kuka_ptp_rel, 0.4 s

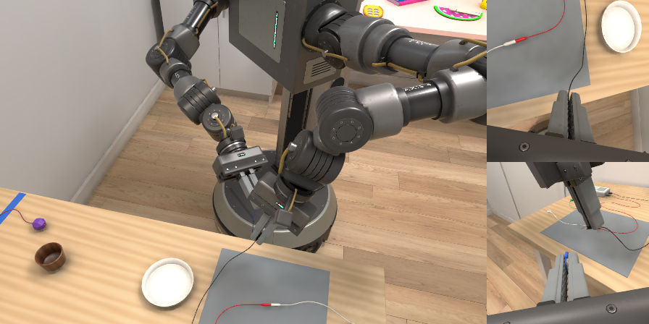R joints 65 -22 -84 72 -22 -17 -123, 401 414 73, 8 94 -34, 99 -2 17, 4. L joints -15 107 10 121 -54 1 -26, 450 491 85, 40 -10 -91, 37 -89 26, 4. Torso joints 586. Camera 690 799 682, -38 -59 -71, -85 53 2

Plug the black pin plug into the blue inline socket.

R: PTP_REL {A1 0.00, A2 0.03, A3 0.01, A4 0.06, A5 0.00, A6 -0.03, A7 0.01}
R: GRIP(0.0)
L: PTP_REL {A1 -5.35, A2 6.61, A3 3.28, A4 1.81, A5 -1.25, A6 0.13, A7 29.95}
L: GRIP(0.0)
